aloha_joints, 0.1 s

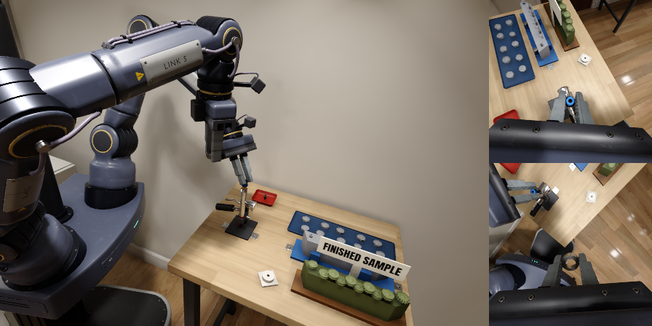R joints -7 34 52 69 -38 105 -158, 432 -34 344, 0 0 -100, 52 -85 0, 27. L joints -6 16 4 109 0 30 141, 500 110 198, 42 -40 -82, -69 -72 0, 15. Torso joints 488. Base. Camera 535 -544 606, -6 88 -48, 99 11 9
[-0.110, 0.271, 0.069, 1.895, 0.005, 0.530, 2.466, 0.14, -0.119, 0.598, 0.914, 1.208, -0.671, 1.828, -2.765, 0.25, 0.488, 0.000, 0.000, 0.000]

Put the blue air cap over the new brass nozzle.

[-0.108, 0.274, 0.069, 1.898, 0.006, 0.524, 2.463, 0.00, -0.119, 0.598, 0.914, 1.207, -0.671, 1.828, -2.765, 0.00, 0.488, 0.000, 0.000, 0.000]
